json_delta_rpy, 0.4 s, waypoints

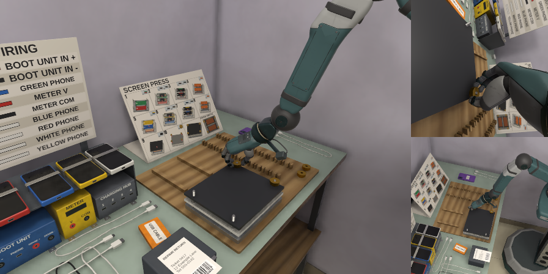R 591 181 85, 31 -27 -91, 67 75 0, 21, tips 16 26 124, 24 62 125, 6 62 125. Base. Camera 83 735 563, 68 -57 -46, -63 -77 1

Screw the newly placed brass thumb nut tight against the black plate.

{"arm": {"position": {"x": 1.9, "y": -2.2, "z": 0.1}, "rotation": {"roll": 7.2, "pitch": 7.8, "yaw": -11.7}, "grip": 0.06, "thumb": {"thumb_x": 1.2, "thumb_y": 21.1, "thumb_z": -7.1}, "index": {"index_x": -2.1, "index_y": -10.1, "index_z": -4.1}, "middle": {"middle_x": -0.8, "middle_y": -11.5, "middle_z": -4.9}}}
